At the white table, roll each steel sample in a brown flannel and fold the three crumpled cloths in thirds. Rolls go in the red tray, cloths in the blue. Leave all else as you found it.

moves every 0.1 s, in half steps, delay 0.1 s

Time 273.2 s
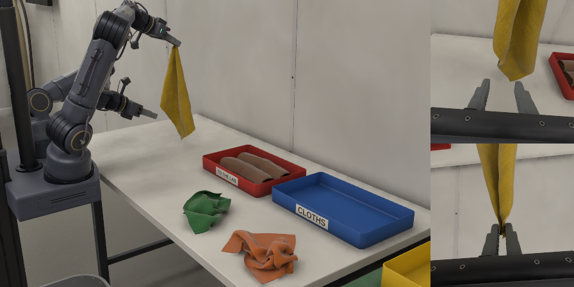C519 R462571738570554547445500583010e421545632 L436637728574545550556500417040e379597774

hold
hold
hold
hold
hold
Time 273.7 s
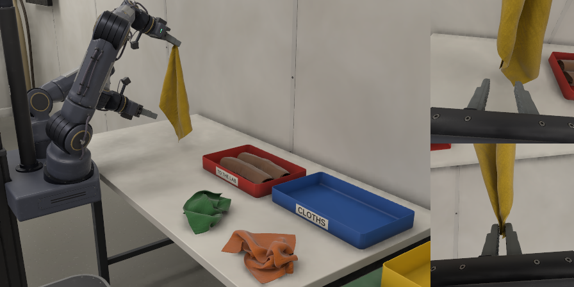C519 R463571738570554547445500583010e421545632 L436637728574545549556500417040e379597774

hold
hold
hold
hold
hold
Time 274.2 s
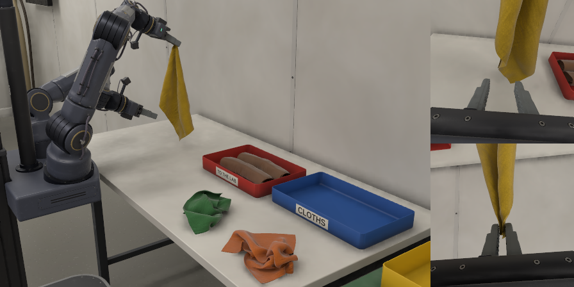C519 R463571738570554547445500583010e421545632 L436637728574546549555500417040e379597774

hold
hold
hold
hold
hold
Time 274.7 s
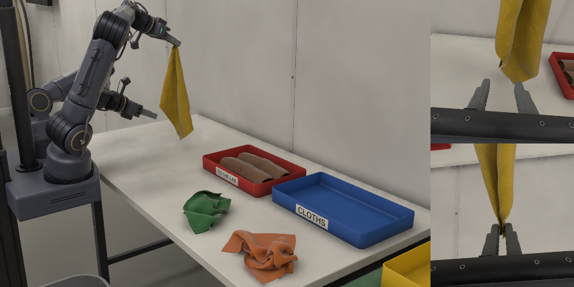C519 R463571738570554547445500583010e421545632 L436637728574546549555500417040e379597774

hold
hold
hold
hold
hold
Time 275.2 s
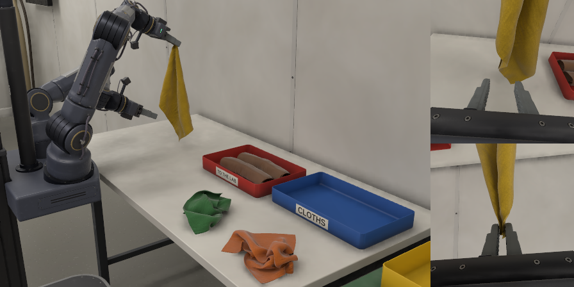C519 R463571738570554547445500583010e421545632 L436637728574546549555500417040e379597774

hold
hold
hold
hold
hold
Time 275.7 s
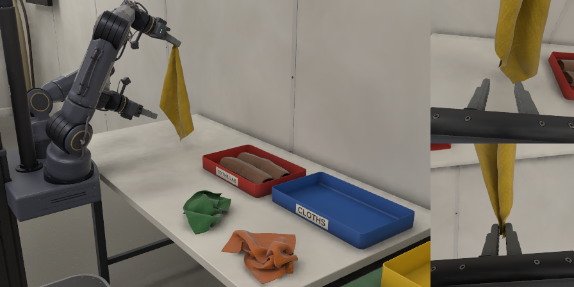C519 R463571738570554547445500583010e421545632 L436637728574546549555500417040e379597774

hold
hold
hold
hold
hold
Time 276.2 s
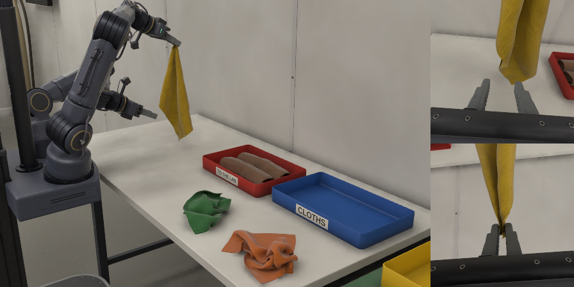C519 R463571738570554547445500583010e421545632 L436637728574546549555500417040e379597774

hold
hold
hold
hold
hold
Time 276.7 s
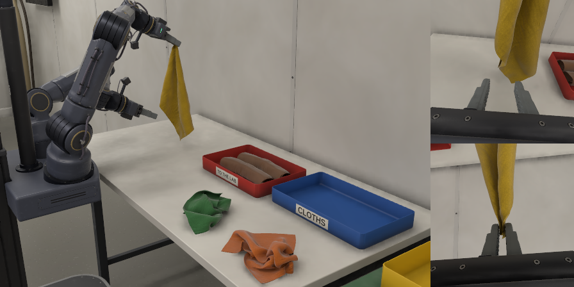C519 R463571738570554547445500583010e421545632 L436637728574546549555500417040e379597774

hold
hold
hold
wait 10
R500494497501510499500 L502504496501500499505e503494494
R503492494500518497500 L507510493502500496500e507490490
